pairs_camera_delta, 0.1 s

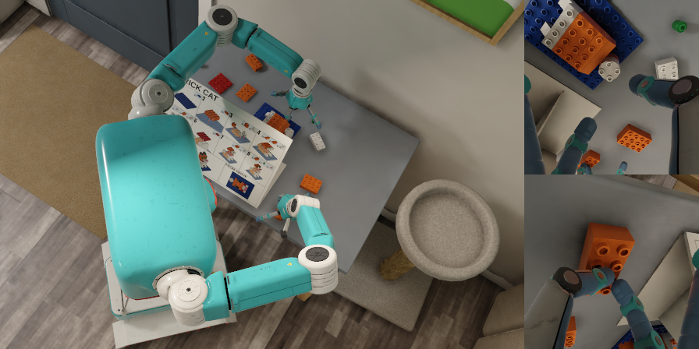R 65 107 1819, -28 5 96, -41 -91 -8, 2, tips 0 -6 122, 92 0 112, 0 9 123, -96 0 108. L 107 -207 1816, -11 39 91, 61 -70 37, 42, tips 0 28 123, 92 0 112, 0 -28 123, -96 0 108. Base. Camera 1732, 11 -39 -92

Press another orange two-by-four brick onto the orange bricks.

R: position x=+4 y=+7 z=-2 rotation rx=+0.0 ry=+0.0 rz=-0.1 grip=+4 thumb thumb_x=+0 thumb_y=-3 thumb_z=+1 index index_x=+4 index_y=+0 index_z=-4 middle middle_x=+0 middle_y=+0 middle_z=+0 ring ring_x=+0 ring_y=+0 ring_z=+0 | L: position x=+0 y=+0 z=+0 rotation rx=+0.1 ry=+0.1 rz=-0.1 thumb thumb_x=+0 thumb_y=+0 thumb_z=-1 index index_x=+4 index_y=+0 index_z=-4 middle middle_x=+0 middle_y=+1 middle_z=+0 ring ring_x=+0 ring_y=+0 ring_z=+0 | base forward=+0 left=+0 turn_left=+0.0
